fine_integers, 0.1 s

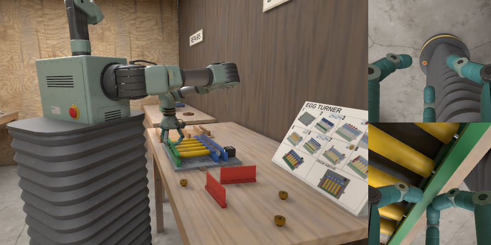R 347 -134 55, 1 0 -100, -71 71 0, 11, tips 0 -18 132, 6 9 128, -6 9 129. L 340 302 163, 0 0 -100, 78 -63 0, 54, tips 0 35 147, 31 -18 147, -31 -18 147. Base. Camera -498 -728 387, 83 51 -21, 52 -86 -2
34658,-13411,5469,-11955,28969,-19,1104,0,-1814,13241,603,934,12825,-643,929,12867,33971,30190,16342,-28356,-13491,33,5439,0,3461,14684,3073,-1775,14674,-3051,-1810,14658,0,0,0

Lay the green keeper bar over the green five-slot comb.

34664,-13409,4911,-11955,28965,-18,0,0,-67,11993,-498,-266,11578,557,-272,11570,33976,30214,16334,-28353,-13489,14,5435,0,3454,14687,2993,-1755,14597,-3020,-1794,14651,1,3,-1
